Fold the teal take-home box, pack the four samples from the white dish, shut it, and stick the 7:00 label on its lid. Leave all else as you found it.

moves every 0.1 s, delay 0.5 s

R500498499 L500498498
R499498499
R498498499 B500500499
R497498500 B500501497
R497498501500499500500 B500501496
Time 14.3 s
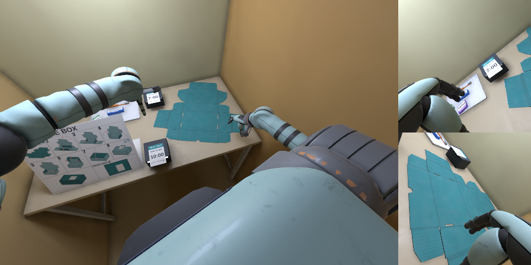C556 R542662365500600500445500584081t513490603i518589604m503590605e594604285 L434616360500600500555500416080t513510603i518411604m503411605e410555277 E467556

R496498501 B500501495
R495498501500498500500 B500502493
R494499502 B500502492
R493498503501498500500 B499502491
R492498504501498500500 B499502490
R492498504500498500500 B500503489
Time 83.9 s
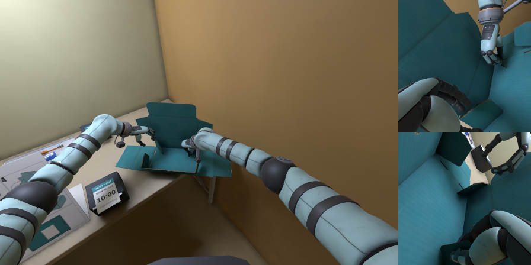C543 R483652374510597524412497547000t513529604i517540605m505536602e548589303 L436633375514599508419516444036t512485604i518436606m504437605e401589289 E498540

L519506501505489514500t500495500i500506500m500505500
L533511502510481523500m500505500e499509493
L527517502510487515500t500496500i500506500m500505500e508511497
L512523503505496505500t500496500i500506500m500505500
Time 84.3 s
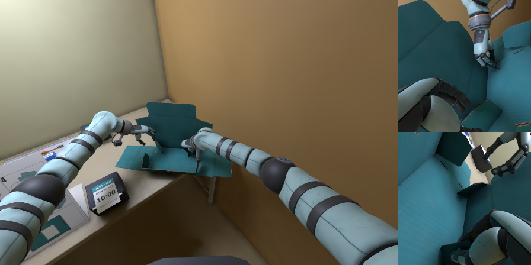C543 R483652374510597524412497547000t513529604i517540605m505537602e548589303 L436633375513599508416515448036t512485604i518436606m504437605e402589290 E498540

L504527502i500506500m500505500
L501525501t500496500i500506500m500505500
L500515501t500496500i500506500m500505500
L501506501t500496500i500506500m500505500
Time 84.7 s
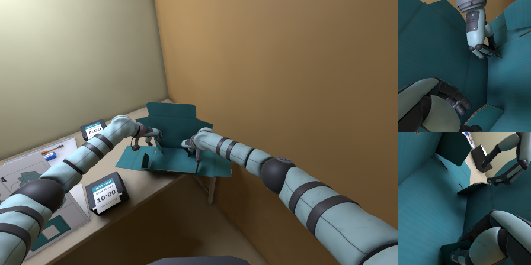C543 R483652374509597524412497547000t513529604i517540605m505537602e547589303 L445638377488597519425503434025t513480604i518443606m504442605e402592288 E498540

L501502501t500496500i500507500m500505500
L501500501t500496500i500507499m500505500
L500499501t500496500m500505500
Lt500496500i499502499m500505500
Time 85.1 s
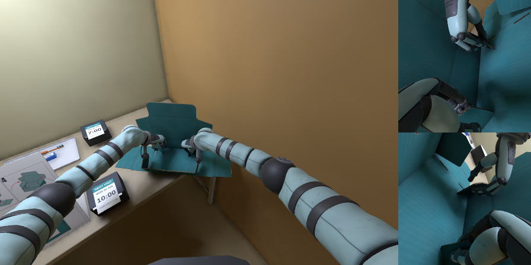C543 R483652374509597524412497547000t513529604i517540605m505537602e548589303 L446649377487597520425503434014t513476604i518450606m504448605e407596288 E498540

Lt500495500m500504500
Lt500497500
Lt501488495i499509496m500504497
Lt503477489i498517492m500508495
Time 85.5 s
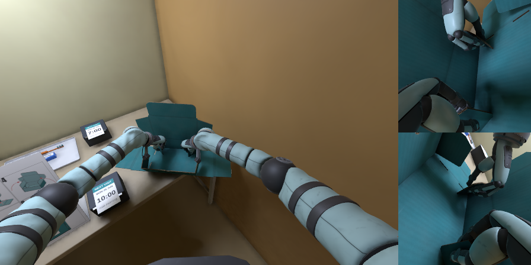C543 R483652374509597524412497547000t513529604i517540605m505537602e548589303 L447649378487597520425503434003t513471604i518457606m504454606e408596289 E498540

Lt504469482i498523487m501512492
hold
L500502500t504470483i497522488
L499505500
L499508500
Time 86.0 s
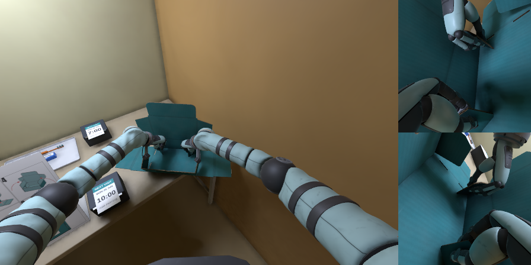C543 R483652374509597524412497547000t513529604i517540605m505537602e548589303 L447649378487597520425503434000t513468604i518458605m503457605e408596289 E498540

L499511500
hold
hold
R499509498
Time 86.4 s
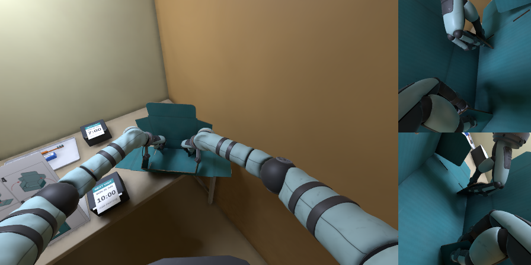C543 R483652374509597524412497547000t513529604i517540605m505537602e547589304 L447650378487597520425504434000t512468604i518459605m502458604e408596289 E498540

Re495511494
Re493515491
Re492515490
R499508498e491514490
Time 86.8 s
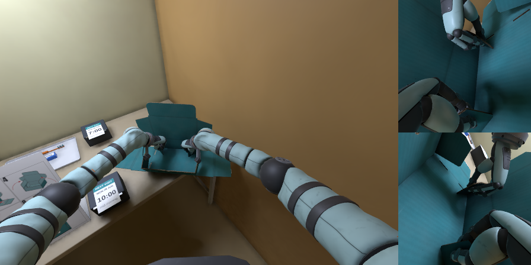C543 R483652375509597524412497547000t513529604i517540605m505537602e547589304 L447650379487597520425504434000t512468604i517459605m502458604e409596290 E498540

Re492512492
R499509498
hold
hold
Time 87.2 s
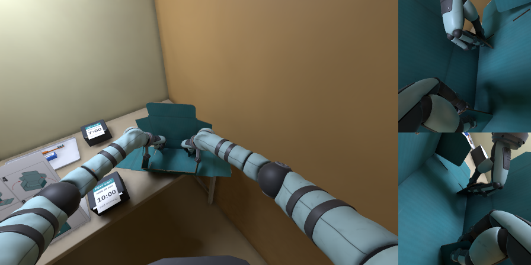C543 R483652375509597524412497547000t513529604i517540605m505537602e545593302 L447650379487597520425504434000t512468604i517460605m502458604e409596290 E498540

R505504499496507501500t502521492i499488494m499496498
R512497499494512502500t500502500i500499500m500499500 L498511500
R516494495496505501500t500498500i500500499m500500499
R519493490498496500500t499496500i500499499
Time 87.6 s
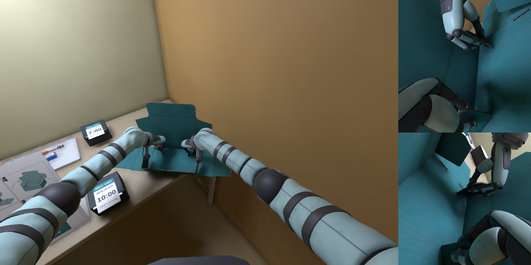C543 R483652375509597524412497547000t513529604i517540605m505537602e544595300 L447650379487597520425504434000t512468604i517460605m502458604e409596290 E498540

R521494488499492499500t499495500i500502500m500498497
R521494490499491499500t500496500i500503500m500498497 L498511499
R520493492499492499500t500493500i500511499m501505498
R518490494499495499500t500489500i500518497m499511498
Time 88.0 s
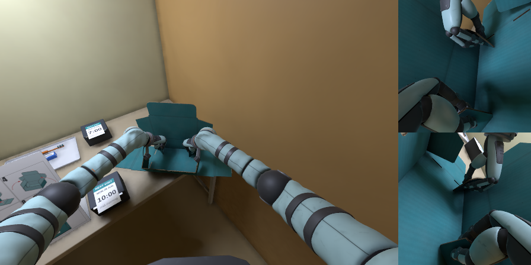C543 R487650373509598519417497555000t514531604i518544606m505542605e549597298 L448650379488597520425504434000t512468604i517460605m502458604e410596289 E498540

R512476497t499486500i500523495m499517498
R508464497498501501500t499484500i499527493m496519496
R511469489496509504500t500483500i499522498m496521496
R516481480495518508500t500482500i500513502m498518500
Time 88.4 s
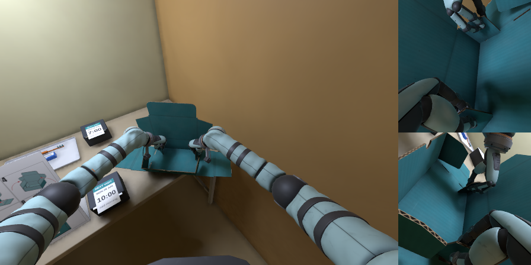C543 R494647369508598520411498545012t513525604i518548607m507550606e559600297 L447650379488597520425504434000t512468604i518459605m502458604e409596289 E498540

R520491475494522510500t500484500i500507505m500512502
R521498474494523510500i501502503m500506502
R521500474494523510500i501502501
R521500474494523510500m500501501
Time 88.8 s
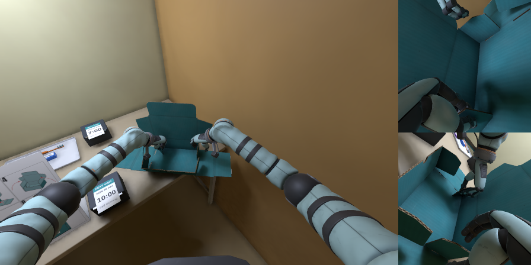C543 R499634366506598518413496549056t512507605i517578601m504574603e567598297 L447650379487597520425504434000t512468604i517459605m502459604e409596289 E498540

R521501474494523510500
R523503474494523510500
R529509474494522511500
R534516476495521511500
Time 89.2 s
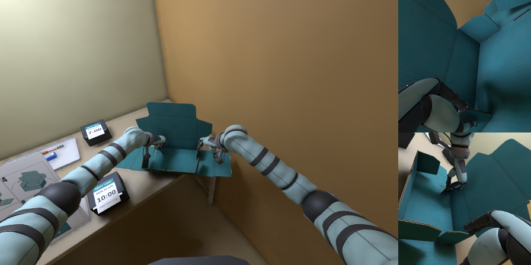C543 R508632354495599510436489576080t512492604i518584606m503586605e578607285 L447650379487597520425504434000t512468604i517459605m502458604e409596290 E498540

R538526481497517510500
R540535486499511509500
R537539491500508508500
R532540496500507506500
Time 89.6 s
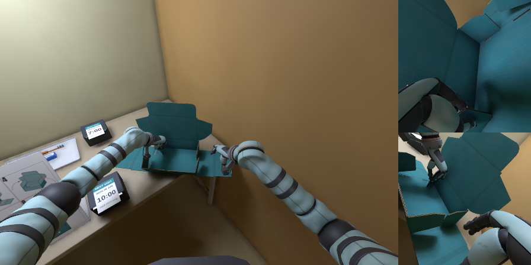C543 R519633342480598506468488594081t512492604i518586605m503587605e585615269 L447650379488597520425504434000t512468604i517459605m502458604e409596290 E498540

R522540502500505503500
R511536507500504501500
R503522506
R500507503
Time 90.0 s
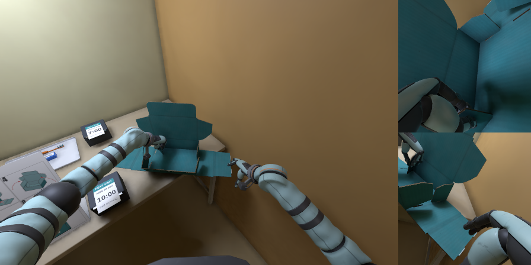C543 R535647336467594509489487599081t512492604i518586605m503587605e593619249 L447650379487597520425504434000t512468604i517459605m502458604e409596290 E498540

hold
hold
hold
hold
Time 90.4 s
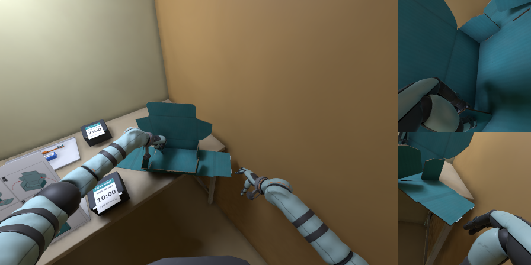C543 R542661337465593511495486599081t512492604i518586605m503587605e593620244 L447650379487597520425504434000t512468604i517459605m502458604e409596290 E498540

R498500502
hold
R498500502
hold
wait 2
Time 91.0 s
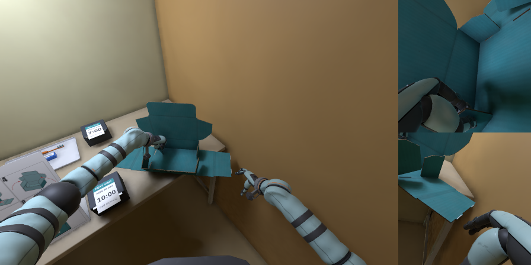C543 R542662337465593511495486599081t512492604i518586605m503587605e593620245 L447650379487597520425504434000t512468604i517459605m502458604e409596290 E498540

R499512501500502500500
R497522501500503500500
R489514502500502499500
R483500503
R485485502
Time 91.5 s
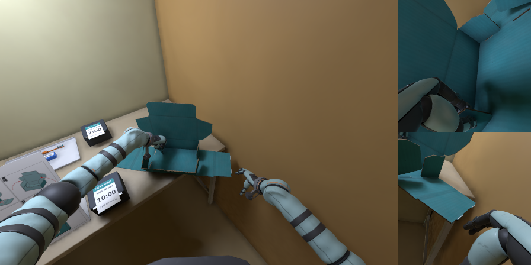C543 R542662337465593511495486599081t512492604i518586605m503587605e592620245 L447650379487597520425504434000t512468604i517459605m502458604e409596290 E498540

R490473502
R490465502
R485461503
R480461503499500500500
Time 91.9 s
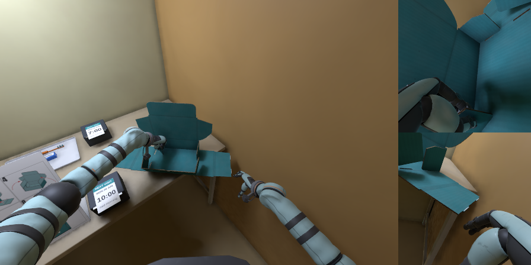C543 R538667338466593512498486599081t512492604i518586605m503587605e586623244 L447650379487597520425504434000t512468604i517459605m502458604e409596290 E498540

R476464504500500500500
R469471504505501499500i501502499
R462478504509502499500
R459485503513504497500
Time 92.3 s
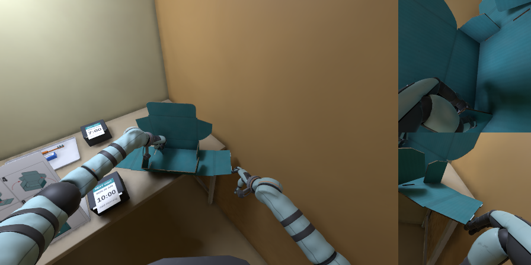C543 R534655338466593513499486599081t512492604i517586605m503587605e584624246 L447650379487597520425504434000t512468604i517459605m502458604e408596290 E498540

R458492503515507495500e467508497
R459500504516511492500e471504503
R461506507517515489500i501504498e469502510
R464506510515519487500i501505498e459499514
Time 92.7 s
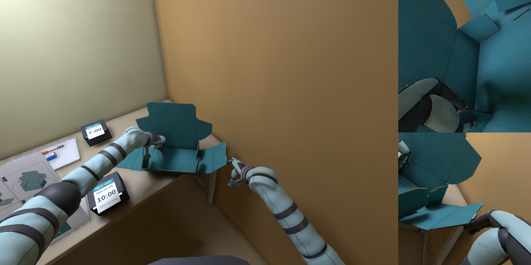C543 R523641339467593518500481598081t512492604i517585605m503587605e575626250 L447650379487597520425504434000t512468604i517459605m502458604e409596290 E498540

R465505514510520487500e450495519
R468503519504516487500i501506497e455489529
R472503523498509487500e466484537
R479499523493497490500i500505497e488483539
